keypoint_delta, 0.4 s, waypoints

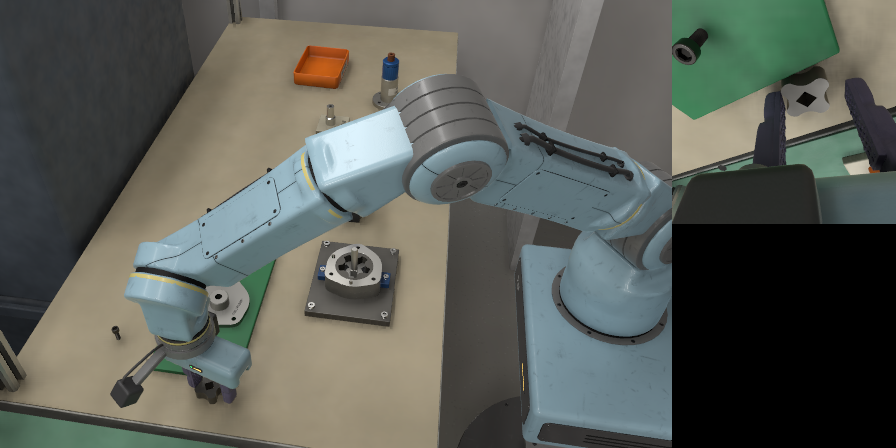R -179 707 465, 0 100 1, 90 0 -43, 42. Camera 727, 0 68 73, 100 0 0

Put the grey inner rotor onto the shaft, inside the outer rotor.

R501500500509500496491500504
